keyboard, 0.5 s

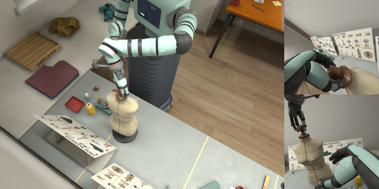R -93 861 737, 54 56 -63, -76 0 -66, 50, tips 13 8 105, 17 71 105, 3 70 105. L -68 782 508, 1 100 0, -55 0 84, 34, tips 13 -16 104, 20 -62 105, 5 -62 105. Base. Camera 1263, 3 85 53, 100 -3 0

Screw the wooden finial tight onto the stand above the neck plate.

L> r2 s2 k1 q9
